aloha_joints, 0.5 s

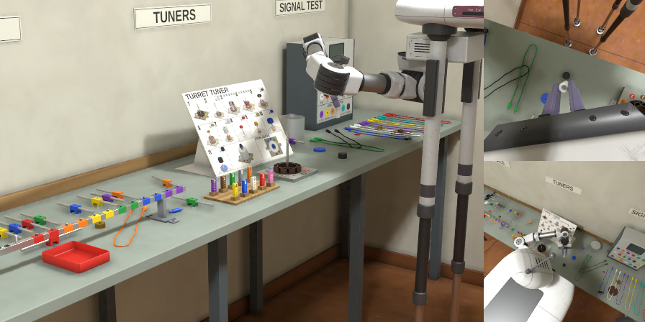R joints -74 96 72 127 52 100 89, 531 19 200, -31 -21 -93, -54 84 0, 17. Torso joints 564. Base. Camera -793 2336 659, 58 -78 -24, -80 -60 -1
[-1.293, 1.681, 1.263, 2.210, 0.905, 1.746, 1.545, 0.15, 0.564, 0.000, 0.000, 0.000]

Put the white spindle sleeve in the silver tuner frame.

[-1.574, 1.855, 1.336, 1.990, 0.855, 1.814, 1.944, 0.10, 0.563, 0.000, 0.000, 0.000]
